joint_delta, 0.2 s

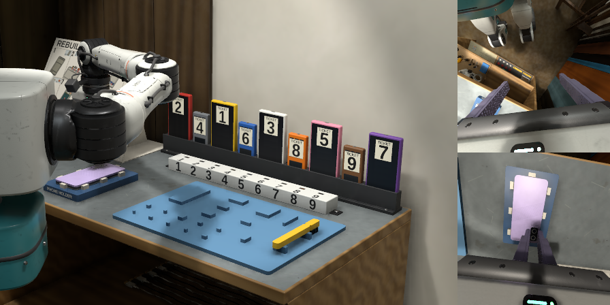R joints 94 19 -91 56 -87 92 -103, 601 -158 57, 0 0 -100, 64 77 0, 18. L joints 116 45 -88 121 -63 98 -102, 337 159 181, 0 0 -100, 0 100 0, 128. Torso joints 261. Camera -1168 -424 639, 95 -3 -31, -3 -100 1

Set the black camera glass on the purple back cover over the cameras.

R495501499501498495500498
